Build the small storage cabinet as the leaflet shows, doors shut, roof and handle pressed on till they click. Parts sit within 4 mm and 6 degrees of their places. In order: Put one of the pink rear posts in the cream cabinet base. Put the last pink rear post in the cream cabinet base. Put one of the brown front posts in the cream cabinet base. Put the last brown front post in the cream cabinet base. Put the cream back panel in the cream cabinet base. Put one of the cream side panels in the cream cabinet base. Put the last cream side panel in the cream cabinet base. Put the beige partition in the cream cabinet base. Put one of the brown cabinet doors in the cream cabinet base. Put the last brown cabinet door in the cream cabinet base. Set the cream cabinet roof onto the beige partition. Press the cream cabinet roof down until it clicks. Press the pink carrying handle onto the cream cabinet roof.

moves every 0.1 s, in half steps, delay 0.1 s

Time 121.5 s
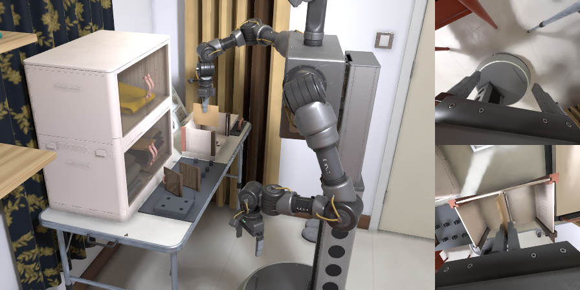C526 R489705757500600500531500595004e543608764 L532758569500600501449499586110e600693532

R500546500e491520494
R500546500e491524494
R500546500e488524492
R500546500
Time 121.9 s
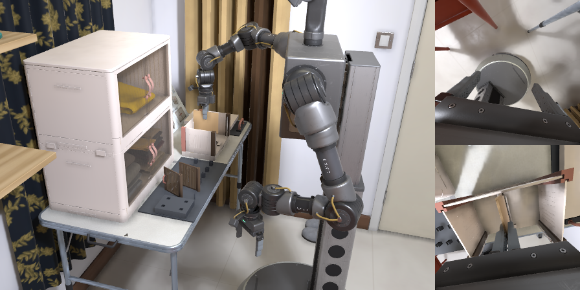C526 R489715757500600500531500595004e541612762 L532758569500600501449499586110e600693532

R500546500
R500540498
R500532498
R500522500
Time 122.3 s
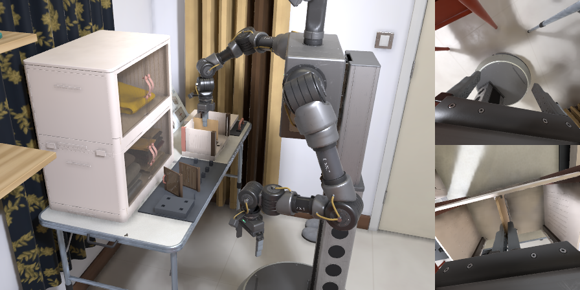C526 R489724757500600500531500595004e538618760 L532758569500600501449499586110e600693532

R502516500
R500512500
R500512500
R500508500
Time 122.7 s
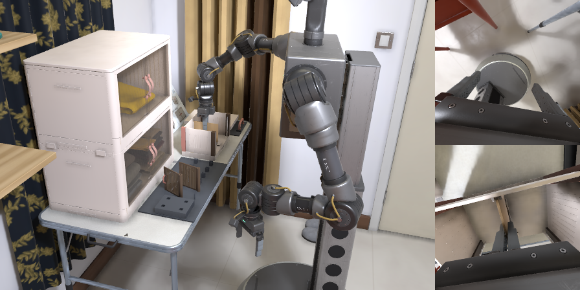C526 R489728757500600500531500595004e537620759 L532758569500600501449499586110e600693532

hold
hold
R498502502
hold
